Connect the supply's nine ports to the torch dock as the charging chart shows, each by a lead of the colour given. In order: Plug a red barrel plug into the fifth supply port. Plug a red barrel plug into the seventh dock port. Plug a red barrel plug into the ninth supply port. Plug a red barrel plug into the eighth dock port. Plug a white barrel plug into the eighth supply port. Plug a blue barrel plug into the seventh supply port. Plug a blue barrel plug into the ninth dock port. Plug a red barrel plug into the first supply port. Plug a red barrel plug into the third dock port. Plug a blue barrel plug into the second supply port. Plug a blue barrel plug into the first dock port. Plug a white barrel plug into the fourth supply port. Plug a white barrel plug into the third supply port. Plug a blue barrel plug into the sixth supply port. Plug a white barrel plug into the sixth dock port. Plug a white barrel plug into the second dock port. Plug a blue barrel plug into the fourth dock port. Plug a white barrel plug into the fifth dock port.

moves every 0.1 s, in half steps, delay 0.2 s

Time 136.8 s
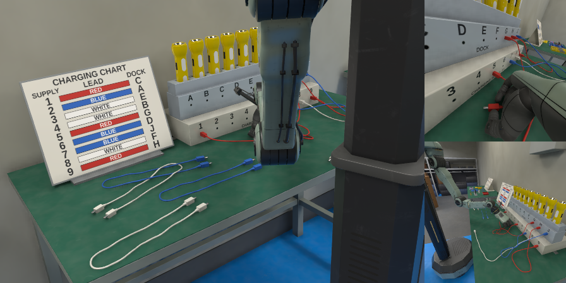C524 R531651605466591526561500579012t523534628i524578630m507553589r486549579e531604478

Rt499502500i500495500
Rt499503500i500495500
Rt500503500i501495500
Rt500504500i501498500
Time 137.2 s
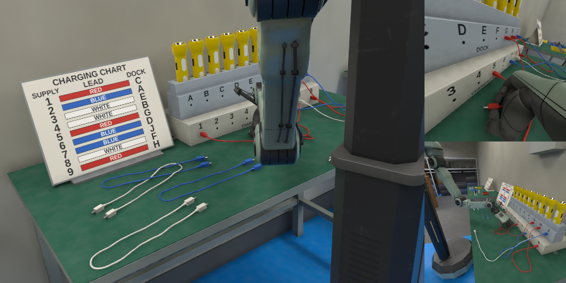C524 R531651605466591526561500579006t523537628i524571631m507553589r486549579e531604478

Rt500503499i501497498
Rt501510495i502490494m500500497r500500497
R500502500t502517491i503483489m501500496
Rt502517491r500500496
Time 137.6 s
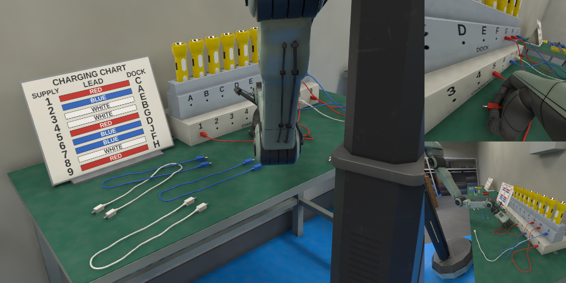C524 R531651605466591526561500579003t523539629i525569631m507553589r486549579e531604478

Rt501514494i502486493m500500496r500500497
Rt500510496i501490495m500500496r500500497
Rt500508497i501491496r500500497
Rm500500496r500501497
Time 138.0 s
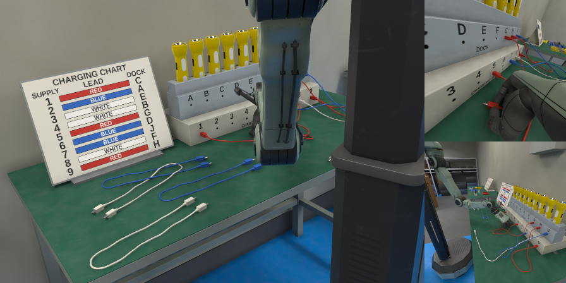C524 R531651605466591526561500579001t523540628i525568630m508553585r486549576e531604478

Rt501509496m500500496r500501497
R500498500
R501480497m500500497r500501497
R501456496
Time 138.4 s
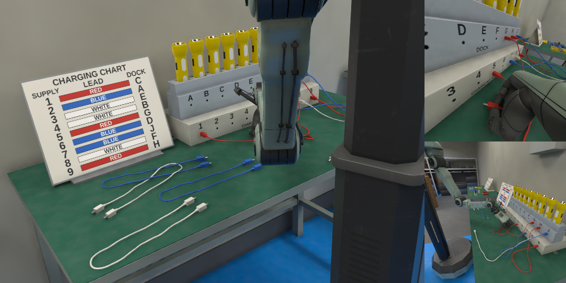C524 R531651605466591526561500579001t523540628i525567631m508553580r486550572e531604478

R498430492499504498500m500501498r500501497
R492410488499510498500t501510496i502490495r500501498
R477400488500520500500t501512494i502488493
R460400492500528500500t501514493i503486492
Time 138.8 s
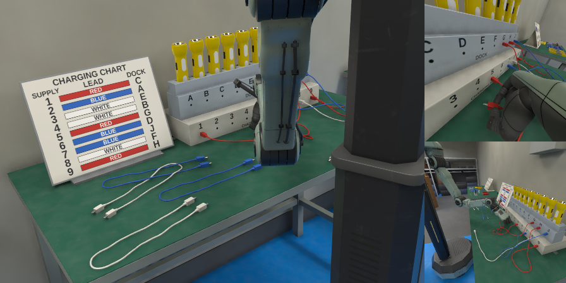C524 R531642604467591526562500579001t523540628i525567631m508553577r486551569e531604477

R436418504500536500500t502516492i504484491
R420446518498542501500t502518491i504483489
R425480533498534501500t502520489i504481487
R440504543499520498500
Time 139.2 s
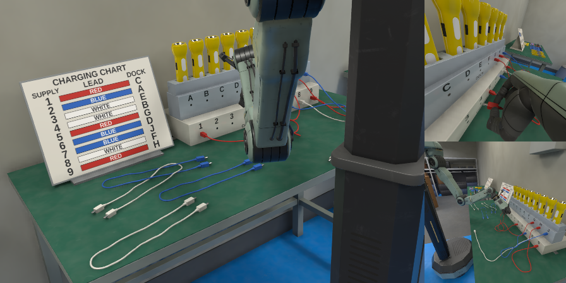C524 R523621603473590533577499564001t523540628i524567631m508554576r486552567e524602481

R462514538t502521489i504479487
R477512526500502500500
R489508512
R494502502t502520489i503481487
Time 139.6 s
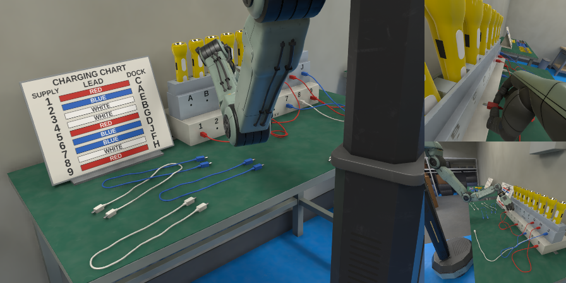C524 R511620610479591537587499550001t523541628i525567631m508554576r486552567e515595490

Rt502518491i503483489m500501499
Rt501514493i502487492m500501498r500501499
R502500499t500510495i501490494
Rm500500499
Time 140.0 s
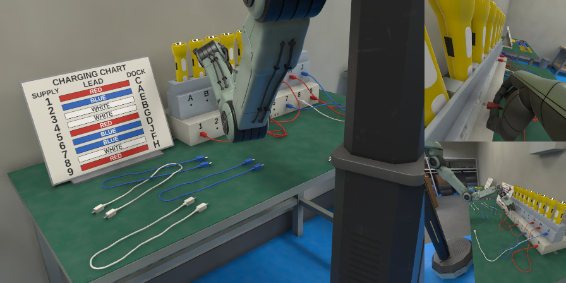C524 R508621612479591537587500550001t523540629i525567631m508554576r486552567e514594491

R502500499m500500501
R502500499
hold
hold
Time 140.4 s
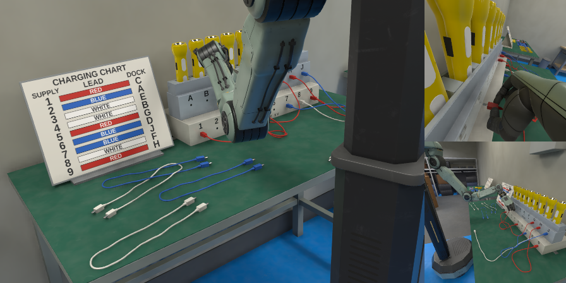C524 R509621612479591537587500550001t522540629i524567631m508555574r486552566e514594491

R497496503495508497500
R493494504492514494500
R492496507494510496500t501511495i502489494r500499501
R496500506
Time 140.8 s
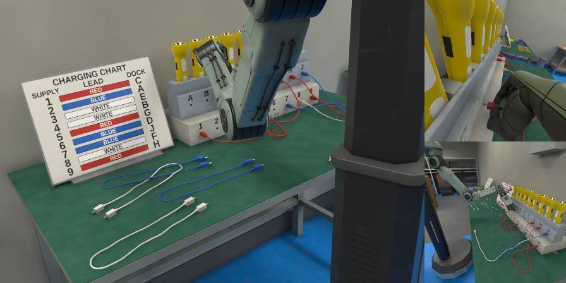C524 R509621612481591536588500547001t522540629i524567631m508555575r486552566e514593493

R497498505
R497498505
R496500506
R494500506
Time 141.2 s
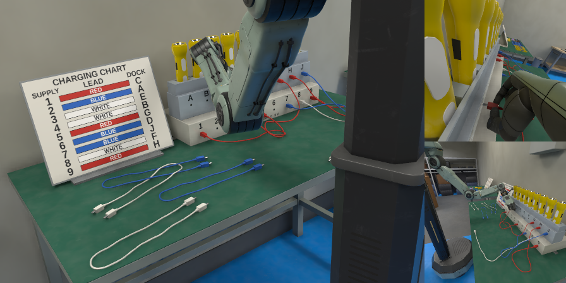C524 R508621614484593535590499543001t522540629i524567631m508555575r486552567e512590496

hold
Rt502513494i503487492
Rt502515493i503486491
R497500503t502517492i503484490
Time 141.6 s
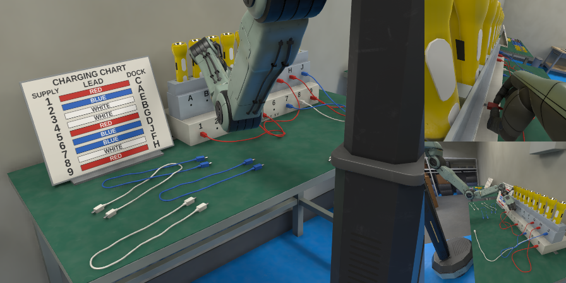C524 R507621614484593534590499543001t522540629i524567631m508555575r486552567e511589497

Rt503518491i502482489
Rt503520489i502480487
Rt504521488i504479486
Rt504519490i504481488
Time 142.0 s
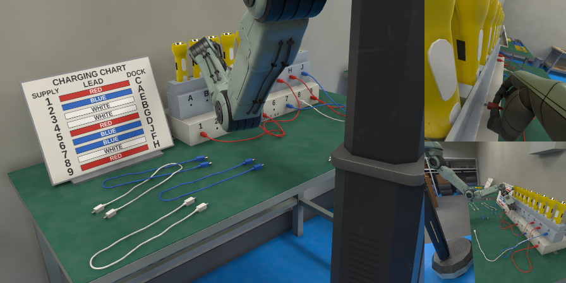C524 R507621615484592535590499544001t521541629i525567631m508555575r486552567e511589497

R500500500t504520489i504480487
R497500503t505521489i505479486
R491500511503496501500t504520490i504480487
R486498515503494501500t504520489
R487498513t505521489i505479486
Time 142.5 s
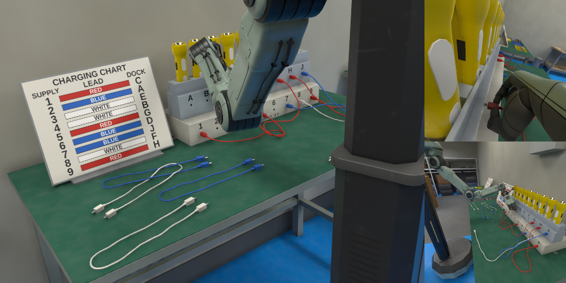C524 R507621615484593535590499543001t522541629i525567632m508555575r486552567e511589497

R483498514
R483500514500498500500
R486500515
R485500513
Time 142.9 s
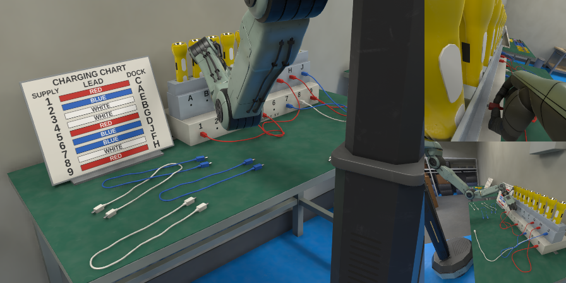C524 R506621616483592535589499545001t520541628i524567632m508555575r486552567e511588498

R487498511
R489498510
R490500508
R496500499
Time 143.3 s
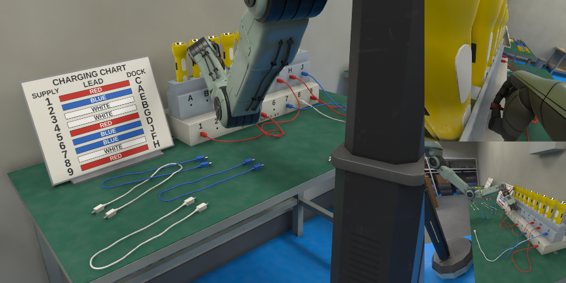C524 R505621618483592535589499546001t520541628i524567632m508555575r486552567e510587499

R498498494
hold
R499500496
hold
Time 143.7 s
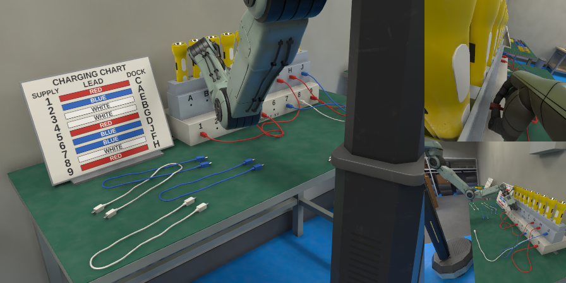C524 R505621617482592535589499546001t520541628i524567632m508555575r486552567e511588498

hold
R499500498500500500500t506520490i505480486
Rt503510496i502490494
R500500500t500499500i500499500
Ri500501500
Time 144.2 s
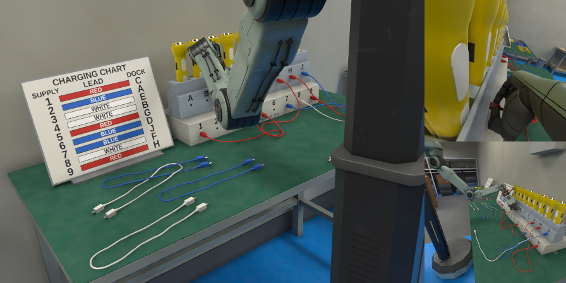C524 R505621617482592535589499546001t521541629i524567632m508555575r486552567e511588498

Rt500499500
Rt500499500i500501500
Rt500498500i500501500
Rt500494500i499506499m500499501r500499501
Rt501491501i499512498m500499506r500498506
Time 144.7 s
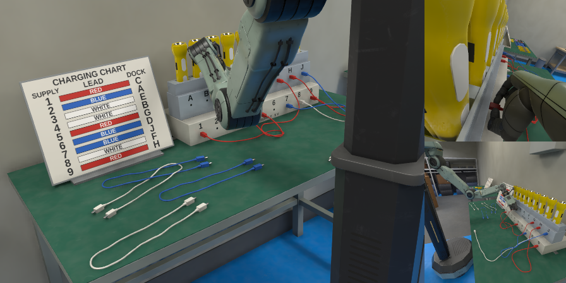C524 R505621617482592535589499546003t521539629i524569632m508555575r486552567e511588498

Rt501494500i499509498m500499507
Rt501499500i499504499m500500507r500500508
Rt501503499m500500507r500499507
Ri500499500m500500506
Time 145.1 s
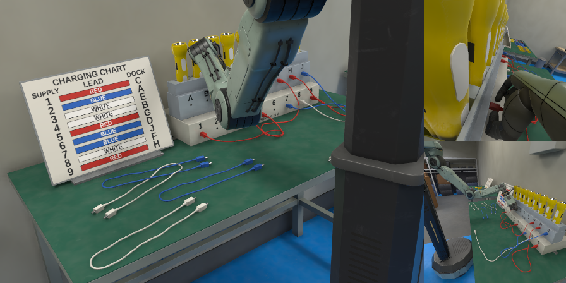C524 R505621617482592535589499546016t521531629i523579631m508553580r486550572e511588498

Rm500499505r500499503
Rm500499503
Rr500500501
hold
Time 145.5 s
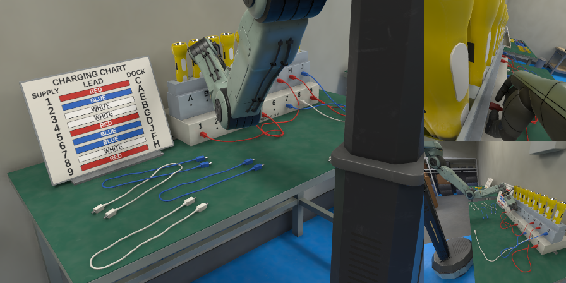C524 R505621617482592535589499546013t522534628i523579630m508553588r486549579e511588498

hold
Rt500499500i500501500
R506492487t500495500i500504500
R516480472t500493501i499506500
R524472450501500502500
R525468429503500501500t500497500
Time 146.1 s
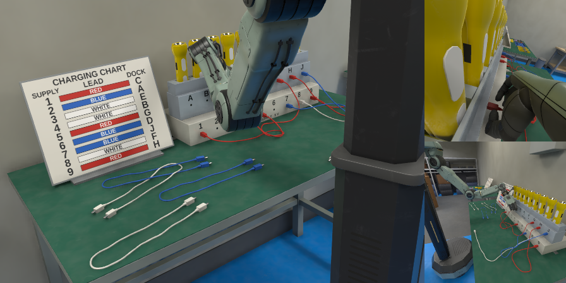C524 R506620615482592535589499546015t522532628i523581630m508552589r486549580e511588497

R520476412
R506492395501500502500
R492510385
R481524384
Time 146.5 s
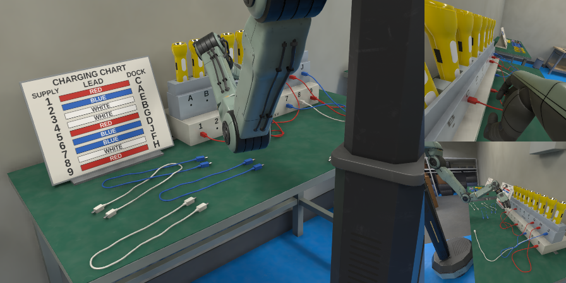C524 R510614601482591537589499546021t522528629i522585630m508552589r486549580e514598486

R474532393
R471534411
R474532433
R481524454
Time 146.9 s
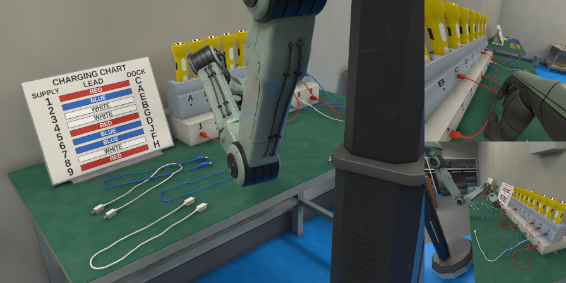C524 R506619574481591537589500546021t522528628i522585630m508552589r486549580e516608466

R486516471
R494508487
hold
hold
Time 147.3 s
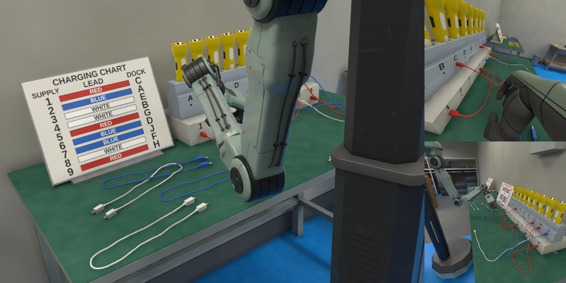C524 R502623565481591537589500546021t522528628i522585630m508552589r486549580e518612456

hold
hold
hold
R500502500e503488495
Re503478491
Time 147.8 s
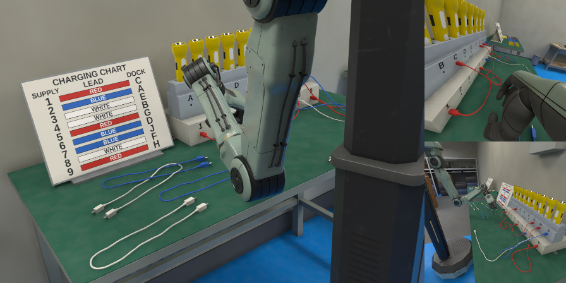C524 R502623565481591536589500546021t522528628i522585630m508552589r486549580e518612455

Re505472488
Re505470488
Re506466487
Re506466485
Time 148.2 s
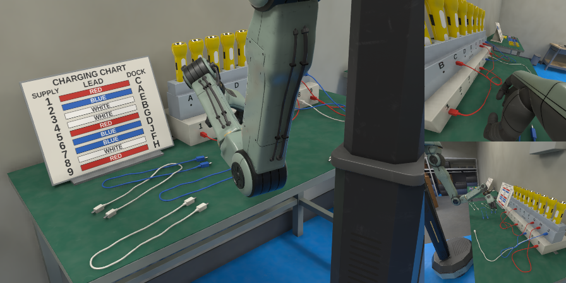C524 R502624565481591536589500546021t522528628i522585630m508552589r486549580e518608454

Re505464488
Re505466490
Re503468491
R499498498e504472492
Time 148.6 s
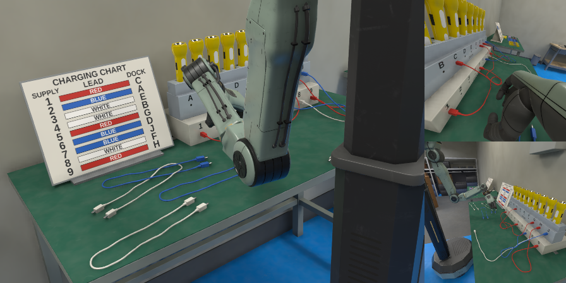C524 R502624565481591536589500546021t522528628i522585630m508552589r486549580e519600451

Re503478495
R500498500
Re500492500
hold
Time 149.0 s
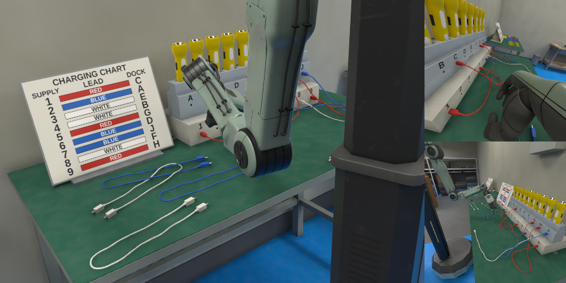C524 R502624565481591536589500546021t522528628i522585630m508552589r486549580e520594449

hold
hold
R497498497500502500500
R487498485500512500500
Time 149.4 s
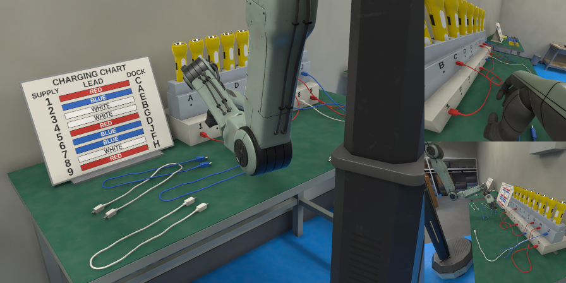C524 R502624565481591536589500546021t522528628i522585630m508552589r486549580e520593449

R472498471500526500500
R448502452500542500500
R432506434500554500500
R426522427500558500500
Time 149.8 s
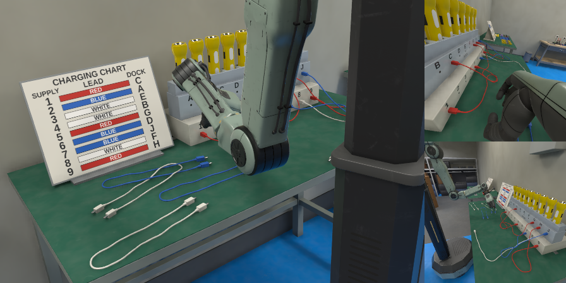C524 R498623560486591539594500533021t522528628i522585630m508552589r486549580e518593450

R429540431500558500500
R444558445500548500500
R463572464498534501500
R481570481496518501500
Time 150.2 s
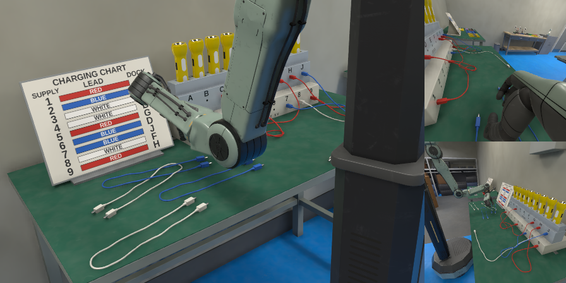C524 R483630545504590543600500490022t522528628i522585630m508552589r486549580e508590455

R493552492496506501500
R499530496
R497510499
R500500500
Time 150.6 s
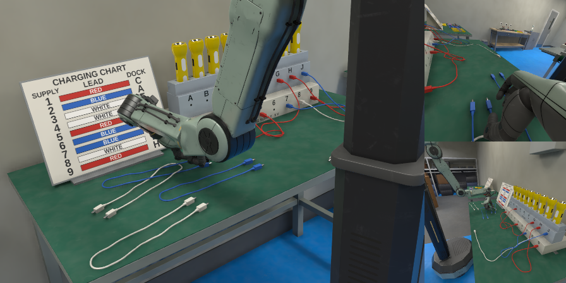C524 R480643541510590542598499478022t522528628i522585630m508552589r486549580e502588458

hold
Ri500499500
R506502504500502500500t500501500
R513504513500504500500t500500501
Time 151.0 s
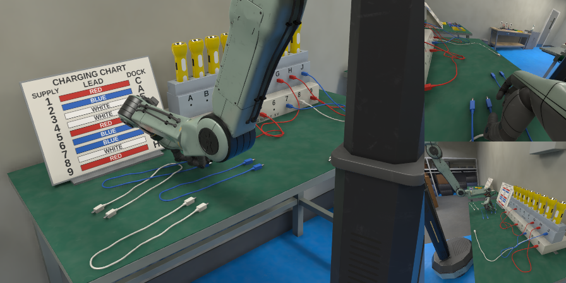C524 R480643541509591541598500479022t522528628i522585630m508552589r486549580e502588458

R516514518500514500500t500501500i500499500
R519524521500524500500t500504499i500496499m500500498r500500498
R516528516500524500500t500501500i500499500m500500501r501500500
R507528508500516500500m500500501
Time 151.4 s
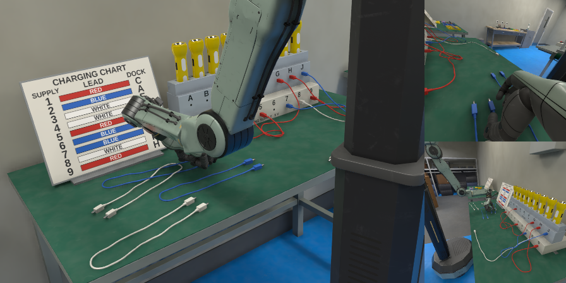C524 R483646544512591540596500471020t522528629i523583630m508552589r486549580e501587461

R503518501500508500500r500500501
Ri500501500
hold
R500502500t500501500i500499500
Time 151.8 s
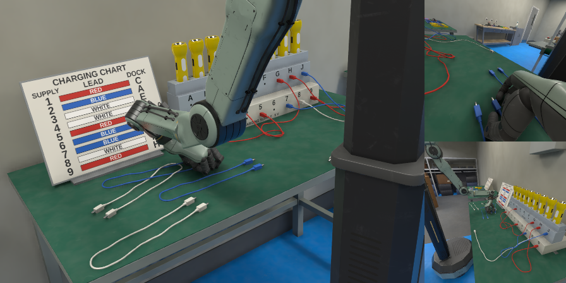C524 R485651546517591539592500461019t522529629i523582630m508552590r487549579e498583467

Rt500504500i501496500
Rt500505500i501495500
Ri501495500
Ri500495500
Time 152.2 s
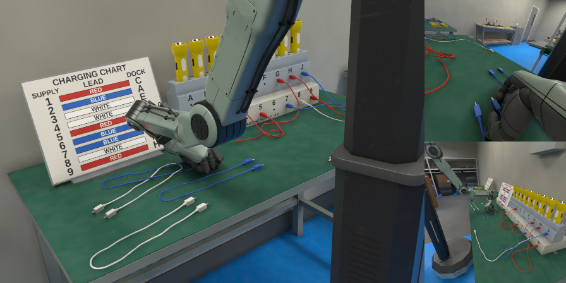C524 R485651546516591539592500461017t523530629i523581630m508552590r486549580e498583467

Rt499502500i500495500
Rt499502500i500495500
Rt499503500i500495500
Ri500501500
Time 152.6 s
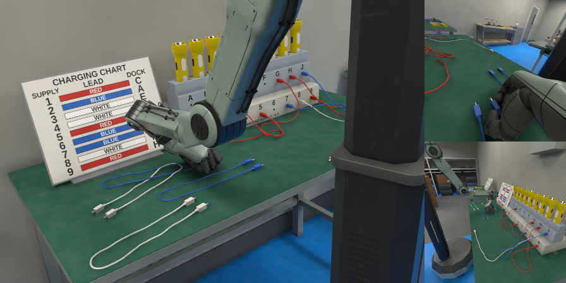C524 R485651546516591539592500461011t523534629i524575631m508552590r486549580e498583467

Rt500505498i501496498m500500499r500500499
Rt501512495i502489494m500500496r500500497
Rt502519491i504482490r500500496
Rt501514494i502487493m500500496
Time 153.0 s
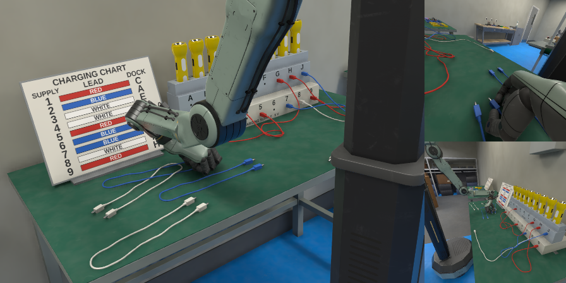C524 R485651546516591539592500461006t523537628i524572630m508552589r486549579e498583467

Rt501511496i500490496m500500496r500500497
Rt501506498i496494498m500500496r500500497
Rm500500496r500500497
Rm500500496r500501497
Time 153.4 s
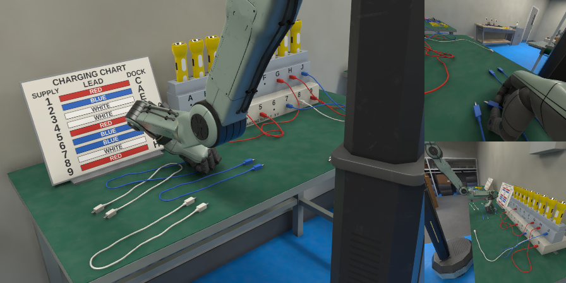C524 R485651546517591539592500461001t521541627i525568629m508552584r486549575e498583467

Rt502508497i501491496m500500496r500501497
hold
Rm500501497r500501497
hold
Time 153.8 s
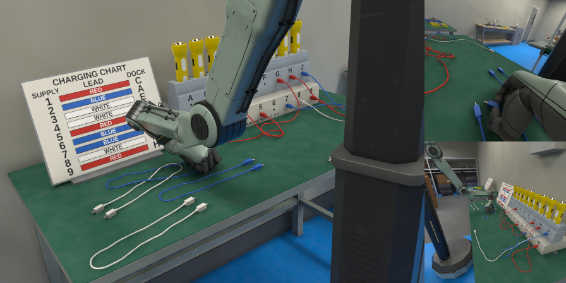C524 R485651546516591539592500461001t522541628i525568630m508552579r486550571e498583467

hold
Rm500501499r500501498
hold
hold
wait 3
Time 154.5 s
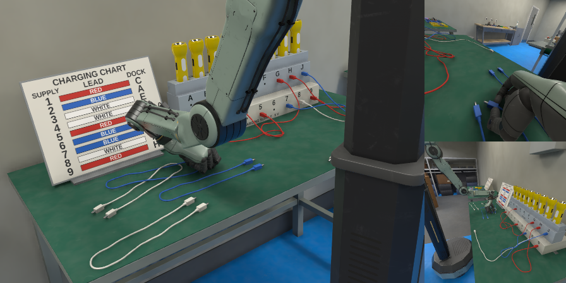C524 R485651546516591539592500461001t522540628i525568630m508554576r486551567e498583467

R498502501
hold
Rt503510496i502490495
Rt503512495i502488494
Rt504515493i503486492
R501484502t504518492i504484491
R501462504500498500500t504520490i504482489
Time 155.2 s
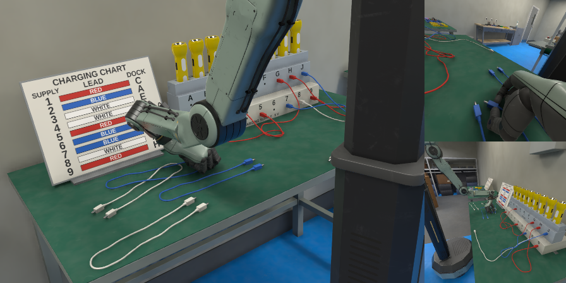C524 R485651546516591539592500461001t522541628i525568630m508554576r486551567e498583467

R510438511500490500500t503518491i503484491r500501500
R524422522500478500500t503516492i503486492m500500499
R540430539500464500500t503518491i503483490
R558452561502450499500t503520489i502482488
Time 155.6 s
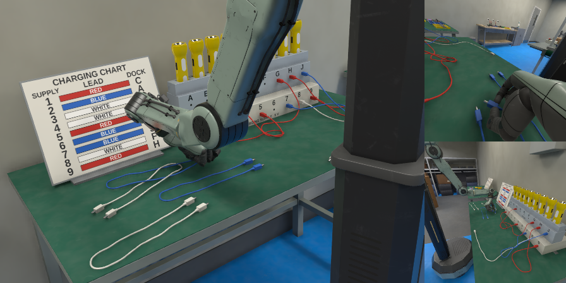C524 R485643547515591539593500464001t523541628i525568630m508554576r486551567e500585465

R568480579501440497500
R567504590501438497500
R559522597504440499500m500500501
R545536601504442499500
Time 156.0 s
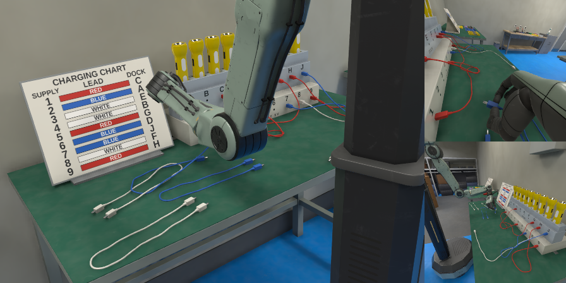C524 R494632557502591541600501493001t523541628i526567630m508554575r486552567e510589459

R525540597504452499500
R504536585504466501500
R490530566503478501500
R483520545
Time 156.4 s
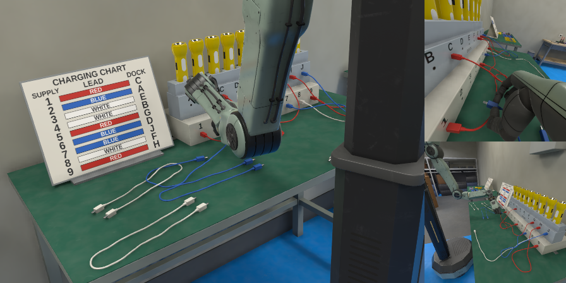C524 R505638579485591538593500537001t523541628i526567630m508554576r486552567e517589463

R485510526
R491504511
R499502503502498499500t504518490i502483489
Rt504514493i501486492m500500499
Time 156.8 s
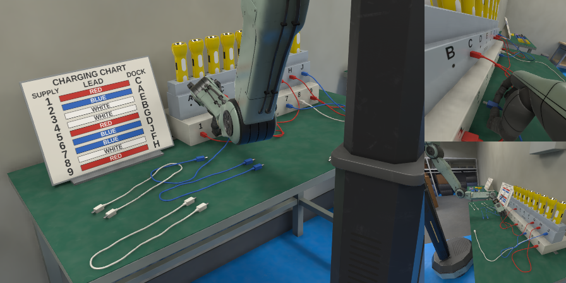C524 R502644592479591536587500549001t523541628i526567630m508554576r486552567e515585471

Rt503510496i500490495m500500498r500500499
Rt503509496i501492496
Rm500500499
Rm500500501r500500501
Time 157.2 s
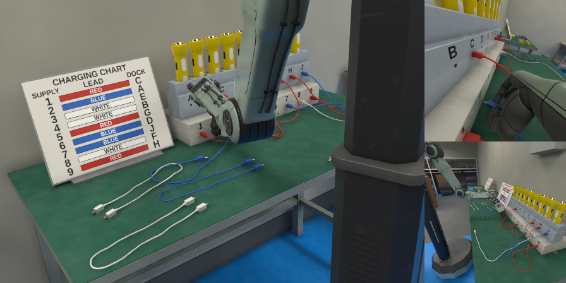C524 R502644593479591537587500550001t523541628i526567630m508554575r486552567e515585471

hold
hold
R498498501500486500500
R497496503498464501500
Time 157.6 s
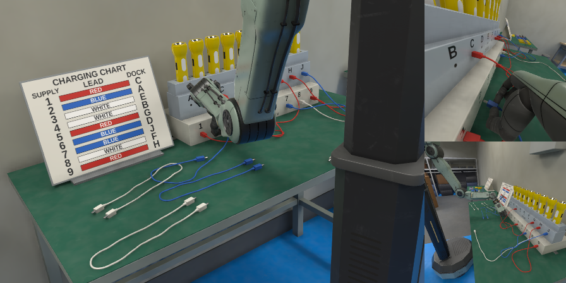C524 R502644593479591537587500550001t524540629i525567630m508554575r486552567e515585471

R497496505498468501500t502511495i501491495
R498496507500486500500t502513494i502489494
R496500506t502511495i502491495
R494500506t502509496i502492496
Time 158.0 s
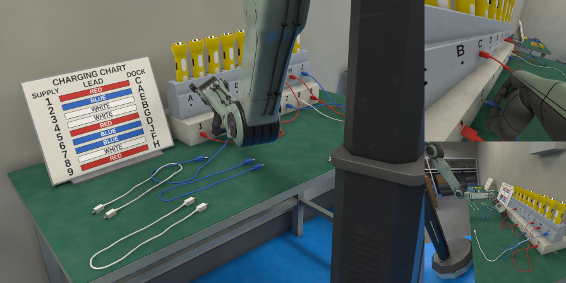C524 R502644593473591532577500564001t524540629i525567630m508554575r486552567e518587469

R494500506
R496498506
R496498506t503512495i501489494
R494498506t503514494i502487493
